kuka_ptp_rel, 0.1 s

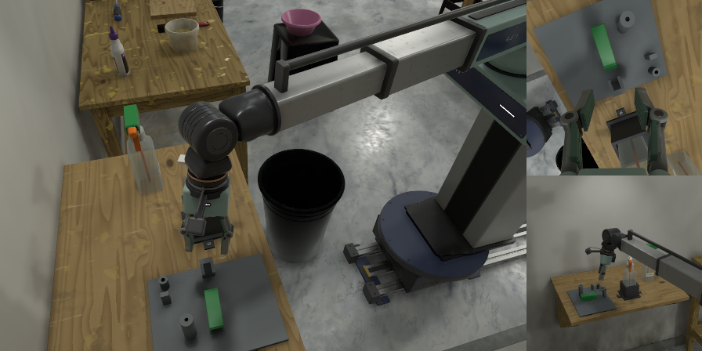R joints -17 92 218 218 8 -82 124, 935 309 951, 13 19 -97, 95 -31 7, 51. Torso joints 654. Camera 954 719 1543, -20 -67 -72, -96 28 1

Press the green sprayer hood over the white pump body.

PTP_REL {A1 -1.04, A2 -0.97, A3 6.1, A4 6.1, A5 -1.70, A6 -0.47, A7 -1.51}
